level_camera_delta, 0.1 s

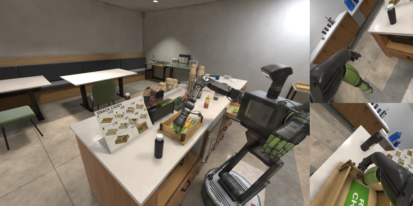R 202 614 792, -11 99 -1, -64 -8 -76, 6, tips 15 36 124, 24 57 125, 7 57 125, -10 43 56, -22 42 51. L 530 398 419, 0 100 -1, 95 0 31, 96, tips 15 12 123, 21 -106 124, 4 -106 125, -13 -107 122, -28 -104 102. Base. Camera 888, 2 43 90, 100 -4 0

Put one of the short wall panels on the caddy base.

R501486500500500500514t500492500i500508500m500507500r500499504l500499502 L500500500t500500500 B500500500
